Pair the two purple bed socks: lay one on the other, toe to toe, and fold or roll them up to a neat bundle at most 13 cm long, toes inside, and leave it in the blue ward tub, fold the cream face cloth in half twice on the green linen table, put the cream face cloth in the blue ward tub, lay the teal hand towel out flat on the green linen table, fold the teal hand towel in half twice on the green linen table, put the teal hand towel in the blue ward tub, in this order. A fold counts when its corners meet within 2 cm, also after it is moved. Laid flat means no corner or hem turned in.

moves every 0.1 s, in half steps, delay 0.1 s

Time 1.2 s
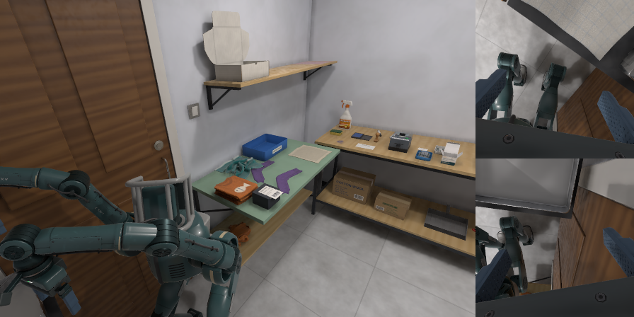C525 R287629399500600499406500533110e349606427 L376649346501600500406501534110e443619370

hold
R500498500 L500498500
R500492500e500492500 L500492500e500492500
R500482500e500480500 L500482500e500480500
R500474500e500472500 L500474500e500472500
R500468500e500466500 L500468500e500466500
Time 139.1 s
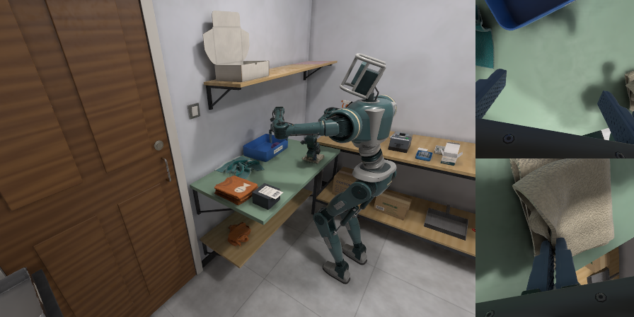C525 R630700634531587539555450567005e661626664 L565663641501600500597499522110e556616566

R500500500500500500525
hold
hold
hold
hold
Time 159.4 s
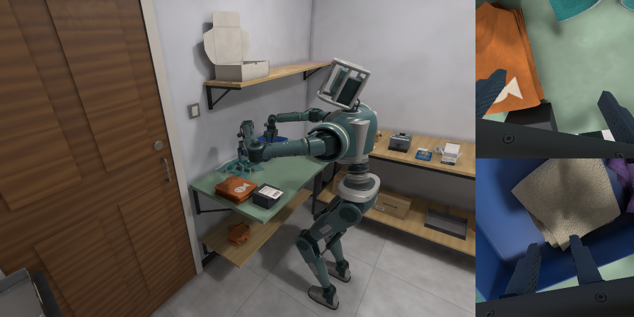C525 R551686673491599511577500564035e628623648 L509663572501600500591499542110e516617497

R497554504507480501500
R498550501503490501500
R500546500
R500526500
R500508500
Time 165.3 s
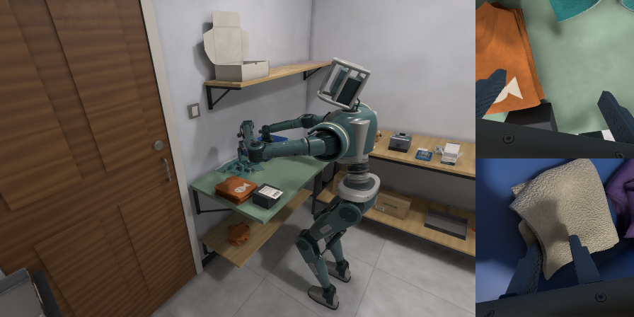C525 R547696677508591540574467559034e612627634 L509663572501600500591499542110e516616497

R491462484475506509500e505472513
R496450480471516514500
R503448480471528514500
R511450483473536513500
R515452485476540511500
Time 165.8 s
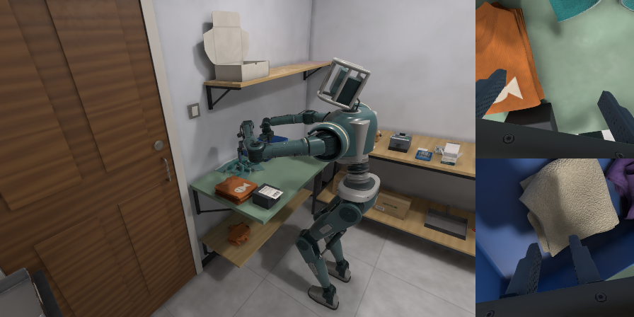C525 R546686673503598520583486554034e615621639 L509663572501600500591499542110e516616497

R516454487477542508500
R515456490478540505500
R510474494488524502500
R503492498
hold
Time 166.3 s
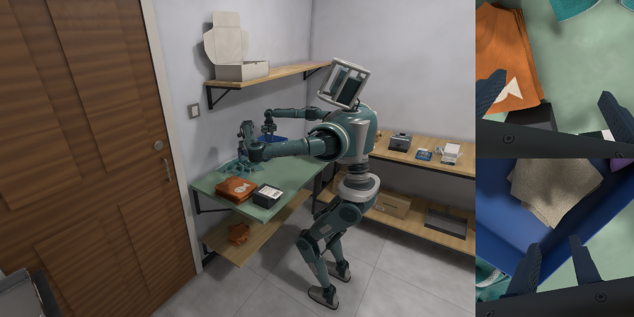C525 R550674670500600501597500524034e620617643 L509663572501600500591499542110e516616497

hold
R499492462500476500540
R497484424500452500540
R498480410499444498540e518494513
R496478411499444498540e508486507 L498500501
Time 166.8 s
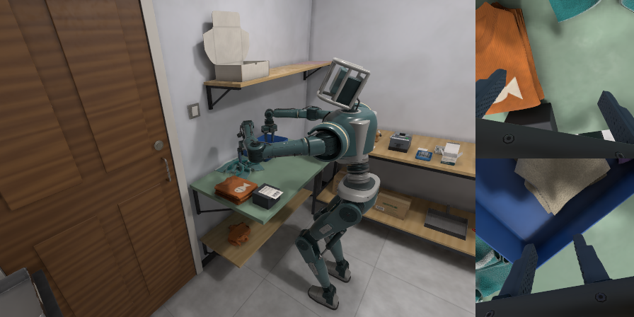C525 R550672661500600501591500541048e623618645 L509663572501600500591499542110e516616497

R497478412500444500540
R497480412498444501540
R497480412497444499535
R496478411499444498500
R496478411499444498500 L498500501
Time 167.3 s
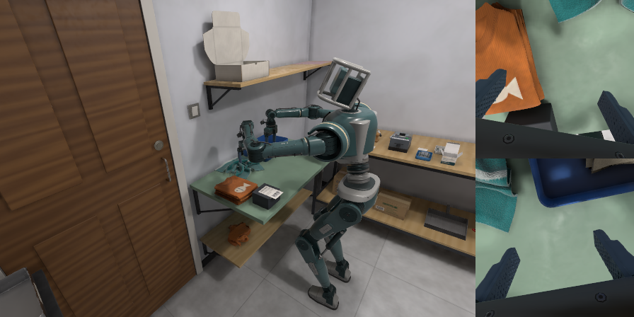C525 R550667637500600500557500582093e624616646 L509663572501600500591499542110e516616498

R498482419500450500500 L498498501498500501500
R500490450500470500500
R498496485 L501500502
R499500498
hold
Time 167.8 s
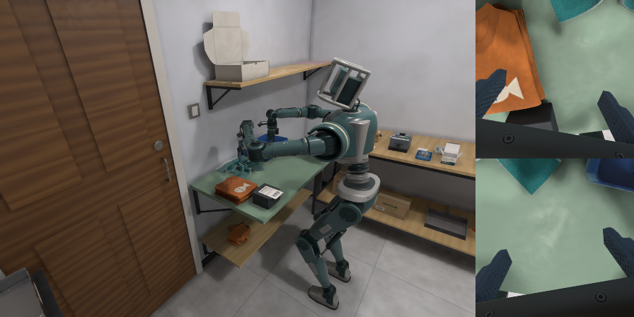C525 R549663621500600500525500597110e620615644 L509663573500600500591500542110e516616498

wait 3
L503500501
hold
hold
R500500500500498500500
hold
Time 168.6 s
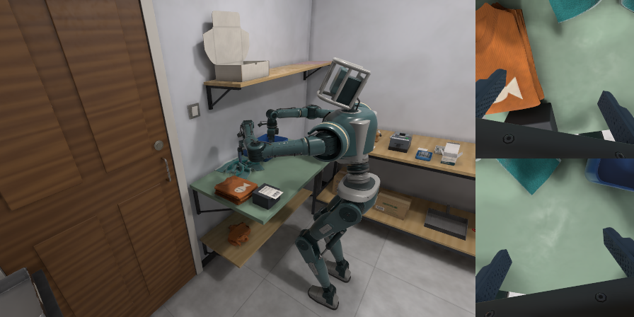C525 R549663621500600500526500597110e620615644 L509663573500600500591500542110e516616498

R492512498500494500460 L495512507501512502460
R476534493502482499460 L491534521501536502460
R466550489503474501460 L488550532501550502460
R464554488503472501460 L485554536502556503460
R465552490504472500460 L487552535502556503460
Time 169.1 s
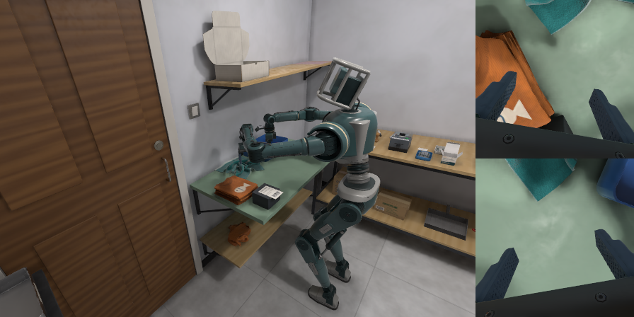C525 R544671619500600501511499599088e617617641 L507671578499600501599501515083e517619502

R464554488504470500460e468514467 L487552535502556503460
R464554488504470500462 L487554535500556504466
R465554490503472501500 L487556535500556504500
R469558490503476501500 L488558532500550504500
R475562491503480501500 L489560525500540504500
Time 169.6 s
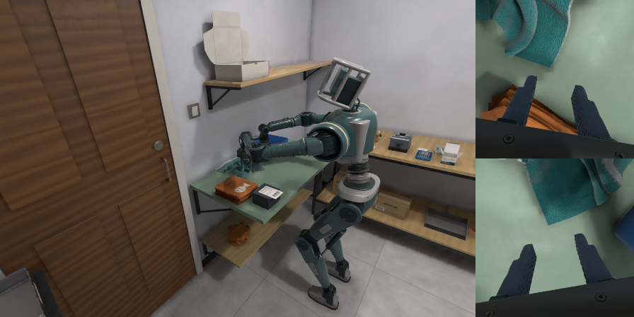C525 R534686616499600504484496599043e608623631 L504686588496600503593505463038e519625511

R483560494503486501500 L494558515499526503500
R492556498 L498554508501514502500e508516514
R497554499501498502500 L499552503
R498552501 L498548501
R500538500500500500500 L500536500500500500500
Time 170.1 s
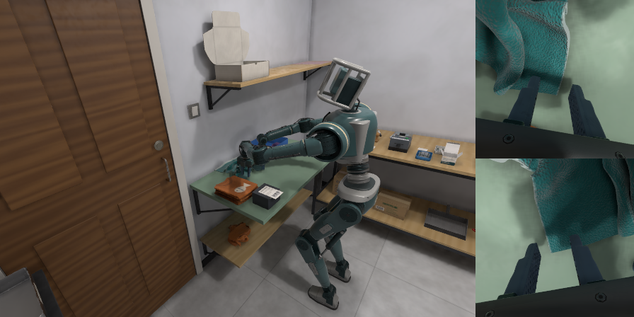C525 R531702615498600506475494597036e605631623 L502701591495600504585507447036e522630517

R500516500 L500516500
hold
hold
R500506500 L500504500
L500506500
hold
hold
L500508500
hold
hold
R500508500
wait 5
R498506505500500500464 L497506502499500498464
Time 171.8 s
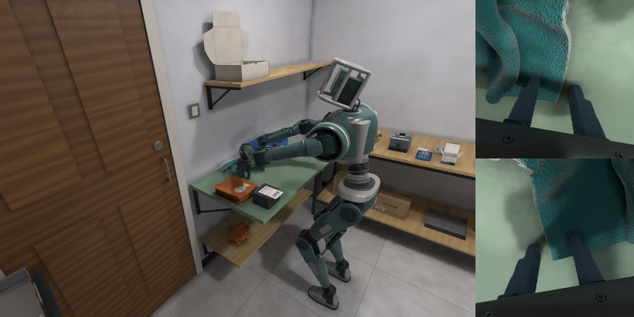C525 R531705614498600506475494597036e604633621 L502704591494600504585507447036e523633518

R499504514 L489504509
R496502521 L485502510
R496502521 L487504510
R498502513 L491506505
R499502507 L497506502
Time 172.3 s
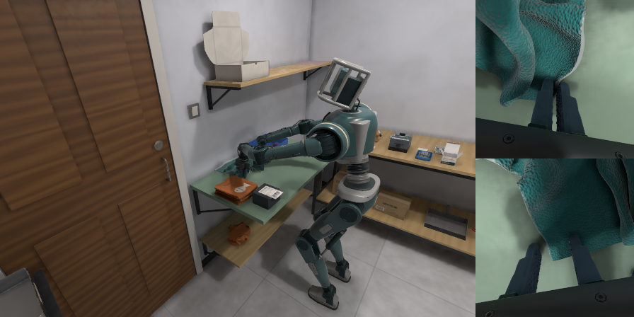C525 R530705618498600506475494597030e604633621 L499704593495600504585507447004e524633521

hold
hold
hold
hold
hold
R505474502501490502500 L500478496501502502500
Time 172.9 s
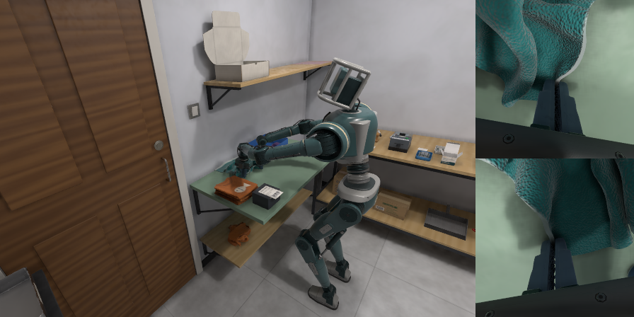C525 R530705618498600506475493597004e604633621 L499704593495600504585507447003e525633521

R510446506502478503500 L499448494503504505500
R512430509503474505500 L499432494505506504500
R511430508505474504500 L499432494505506504500
R507428512508474507500 L495430496507506508500
R503424519510474510500e523456538 L494426497510506513500
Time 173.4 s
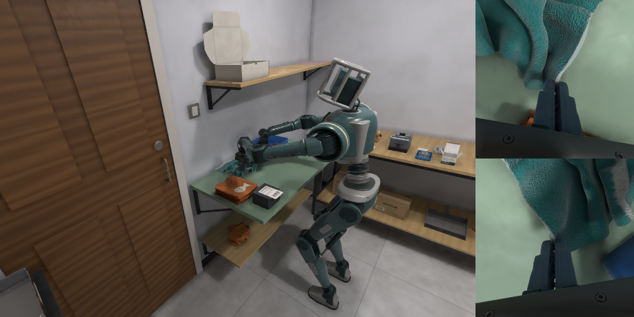C525 R532691620493599508458490590004e609627631 L499691592491599507582512444003e521627515

R500418525517474514500e525448537 L490418499512506518500
R494412531521474518500 L485412502516506521500e485456460
R490410535525476520500 L481410503521506525500e487460457
R487404542530478522500 L480406504523506529500
R487404542533480523500 L478406505524504530500
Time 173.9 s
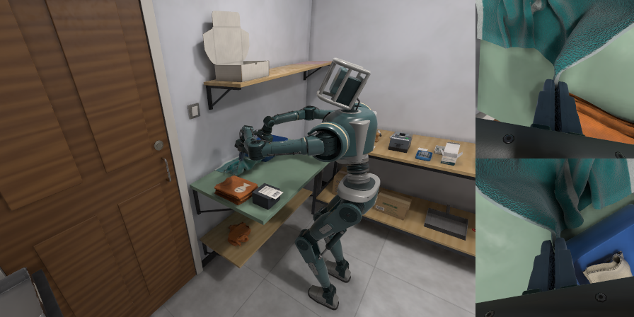C525 R531668628475594521441468574003e616613641 L495668591474594522575534443003e517617504

R484404541533482523500 L475404509524504530500
R478404539531486524500 L474404515525504532500
R476402539532490525500 L470402516525502532500
R472402536531494526500 L468402520525502532500
R469400535530498529500 L466402526525500532500e500474496
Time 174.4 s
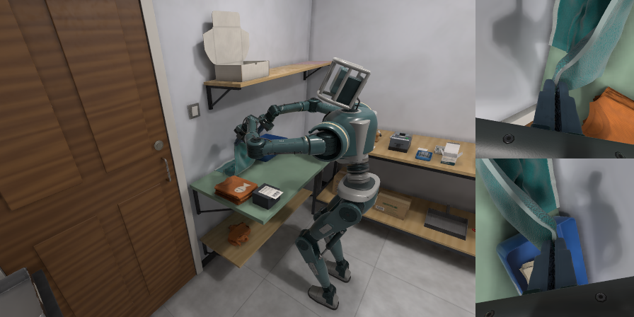C525 R526641639450576542443435550003e622602645 L488641594450575542558566452003e516610496

R467402532526500531500 L465404528526500531500
R466404530526500531500e503472496 L464402529526500531500
R466406530525500529500e502472495 L464406529525500529500
R466408530525500529500e499478494 L465408528525502529500
R468412529525500529500 L465412528525500529500
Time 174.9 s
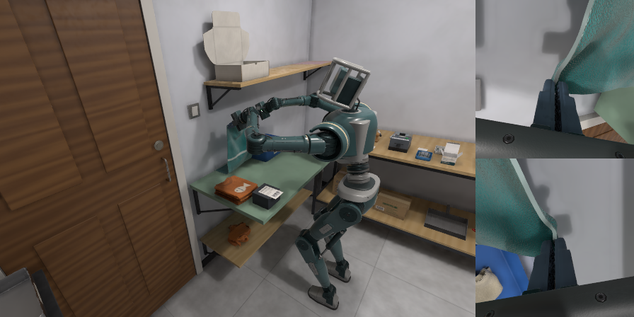C525 R517614648433546557464411530003e623594644 L479614601432546557535589471003e516605497

R468414529524500528500 L467414527524500528500
R467420527523500526500 L467418527522500527500
R471424525523498524500 L469424526521500525500
R483454514513498516500 L482456517513500516500
R496484505504500507500 L496486505
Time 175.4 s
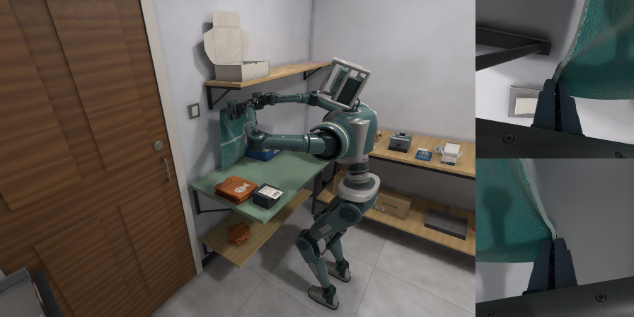C525 R508591656424515564488401509003e621591642 L469591609424514563511599491003e516603502

L502500499501500502500
L501502497501500502500
hold
L500500500
hold
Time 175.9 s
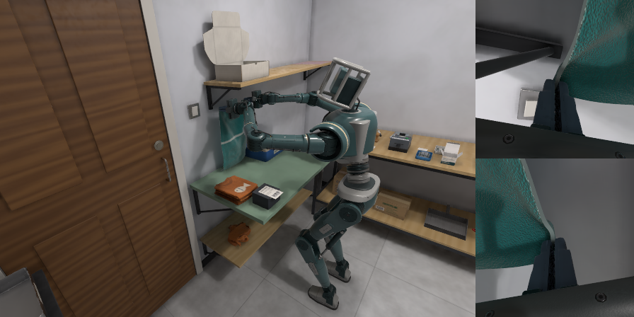C525 R507589656424512564491401508003e621591642 L469589609424511564508599493003e516604502

hold
hold
hold
R523532483488500486500 L522532481487500484500
R544566464475500471500e520490512 L543564462474500469500e498484471
